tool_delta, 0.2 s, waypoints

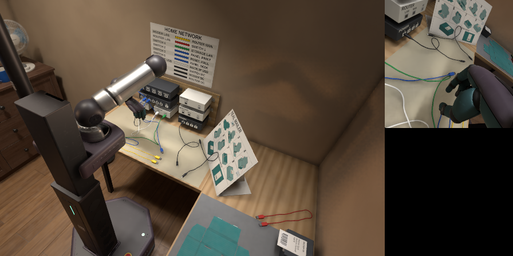R -248 842 1067, 5 100 6, 88 -2 -47, 13, tips 16 27 124, 15 66 125, 7 44 74, -10 40 66, -22 39 59. Base. Camera 997, 6 64 76, 100 -9 0

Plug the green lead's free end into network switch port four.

R489493499503505475499t500500500i500500500m500500500r500500500l500500500 B500500500
